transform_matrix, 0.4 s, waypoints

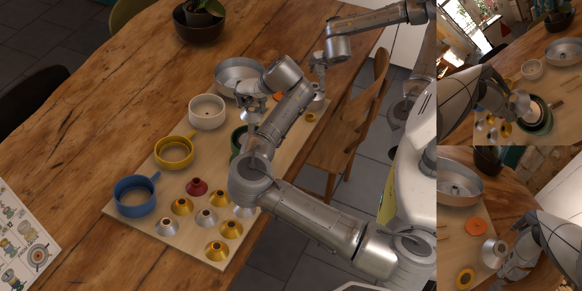R 374 -646 129, 0 0 -100, 42 -91 0, 68, tips 9 -7 134, 16 107 136, 7 47 80, -11 44 72. L 539 -279 274, -3 -7 -100, -97 26 1, 12, tips 16 -30 122, 18 -69 124, 7 -48 68, -11 -47 60. Base. Camera 314 924 1396, 18 -67 -72, -97 -25 -1
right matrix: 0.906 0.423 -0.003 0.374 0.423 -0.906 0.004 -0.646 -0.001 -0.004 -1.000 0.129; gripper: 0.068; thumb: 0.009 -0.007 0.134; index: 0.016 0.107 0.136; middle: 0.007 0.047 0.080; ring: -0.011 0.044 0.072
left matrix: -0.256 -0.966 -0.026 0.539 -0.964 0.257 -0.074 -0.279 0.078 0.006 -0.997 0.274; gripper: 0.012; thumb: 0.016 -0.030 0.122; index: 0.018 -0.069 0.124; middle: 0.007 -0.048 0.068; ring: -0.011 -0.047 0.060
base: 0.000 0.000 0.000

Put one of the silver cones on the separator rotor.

right matrix: 0.905 0.424 -0.004 0.374 0.424 -0.905 -0.001 -0.645 -0.004 -0.001 -1.000 0.129; index: 0.016 0.109 0.136; middle: 0.007 0.047 0.081
left matrix: -0.256 -0.966 -0.022 0.537 -0.963 0.257 -0.084 -0.285 0.087 0.000 -0.996 0.275; gripper: 0.000; thumb: 0.017 -0.040 0.120; index: 0.020 -0.059 0.120; ring: -0.011 -0.046 0.062
base: -0.001 0.000 0.000
